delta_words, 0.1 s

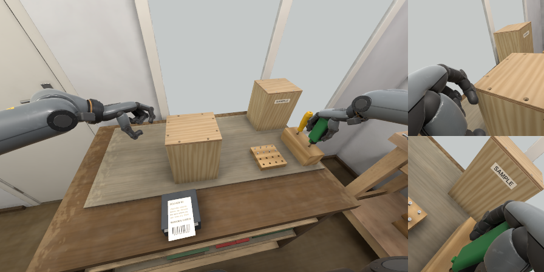R 464 406 456, 4 100 1, -31 0 95, 48, tips 17 15 123, 26 79 125, 6 79 124, -16 80 121. L -191 321 384, 46 89 4, -41 25 -88, 20, tips 17 -21 108, 26 -72 109, 6 -44 75, -13 -40 67. Base. Head -8 43. Camera 574, 0 68 73, 100 0 0

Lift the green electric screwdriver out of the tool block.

R down 2 tipaway 0 open 1t500500500i500500500m500500500r500500500 L right 0 close 1t500500500i500500500m500500500r500500500 B500500500
